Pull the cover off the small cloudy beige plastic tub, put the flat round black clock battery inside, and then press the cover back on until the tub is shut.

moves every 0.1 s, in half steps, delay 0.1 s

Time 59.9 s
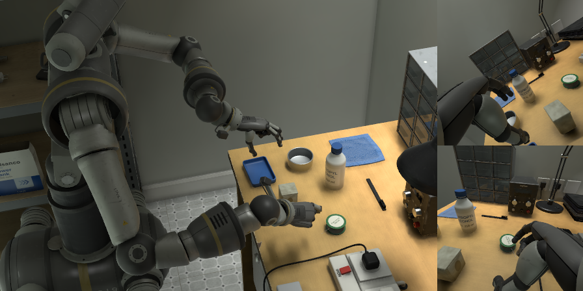C541 R533810543500581559600500500042t513502598i512576599m505537562r491533555l482532550e436779488 L514795591533593487407530479062t512498605i520424606m506423605r492466556l483468550e458764670

hold
hold
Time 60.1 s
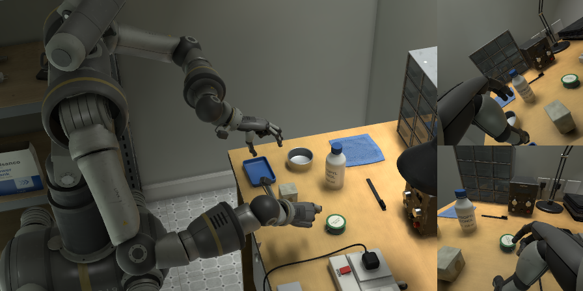C541 R533810543500581559600500500042t513502598i512576599m505537562r491533555l482532550e436779488 L514795591533593487407530479062t512498605i520424606m506423605r492466556l483468550e458764670

hold
hold
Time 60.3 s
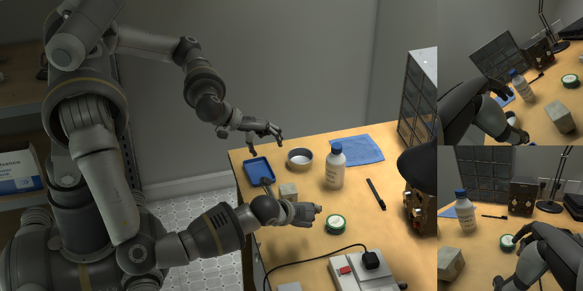C541 R533810543500581559600500500042t513502598i512576599m505537562r491533555l482532550e436779488 L514795591533593487407530479062t512498605i520424606m506423605r492466556l483468550e458764670

hold
hold
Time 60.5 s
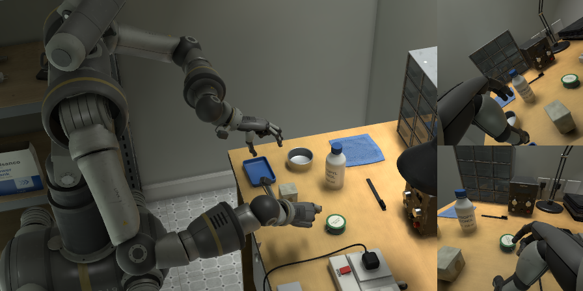C541 R533810543500581559600500500042t513502598i512576599m505537562r491533555l482532550e436779488 L514795591533593487407530479062t512498605i520424606m506423605r492466556l483468550e458764670

hold
hold
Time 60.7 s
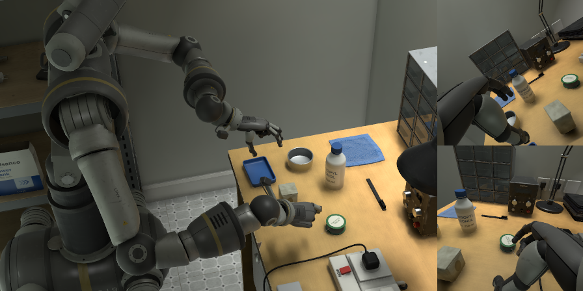C541 R533810543500581559600500500042t513502598i512576599m505537562r491533555l482532550e436779488 L514795591533593487407530479062t512498605i520424606m506423605r492466556l483468550e458764670

hold
hold
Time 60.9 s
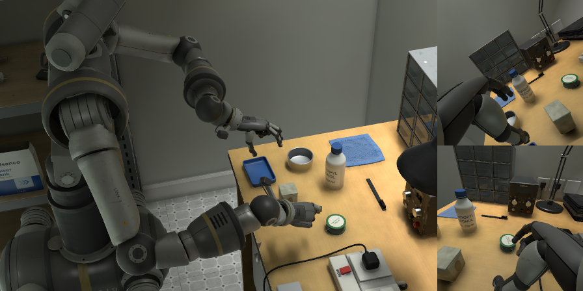C541 R533810543500581559600500500042t513502598i512576599m505537562r491533555l482532550e436779488 L514795591533593487407530479062t512498605i520424606m506423605r492466556l483468550e458764670

done
